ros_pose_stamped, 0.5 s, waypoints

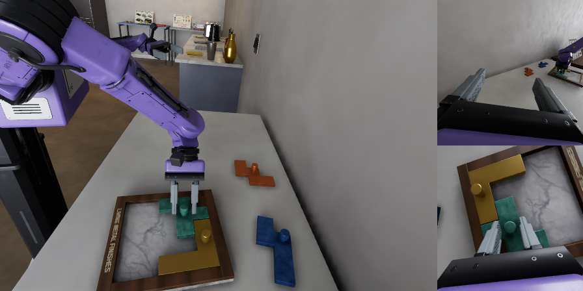R 435 -445 43, -8 -50 -86, -99 16 0, 38. L 474 267 288, 63 -78 -7, -78 -61 -15, 94. Base. Camera 373 -857 482, 27 82 -51, 96 -26 9
right_pose: {position: {x: 0.4345, y: -0.4445, z: 0.0428}, orientation: {x: 0.625, y: -0.735, z: 0.170, w: 0.197}}
right_gripper: {position: 0.0377}
left_pose: {position: {x: 0.4742, y: 0.2673, z: 0.2880}, orientation: {x: 0.634, y: -0.364, z: 0.636, w: 0.246}}
left_gripper: {position: 0.0940}
base: {forward: 0.0000, left: 0.0000, turn_left: 0.000}

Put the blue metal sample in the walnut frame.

right_pose: {position: {x: 0.4483, y: -0.4508, z: 0.0764}, orientation: {x: 0.638, y: -0.724, z: 0.174, w: 0.195}}
left_pose: {position: {x: 0.4742, y: 0.2673, z: 0.2881}, orientation: {x: 0.634, y: -0.364, z: 0.636, w: 0.246}}
base: {forward: 0.0003, left: 0.0000, turn_left: 0.000}
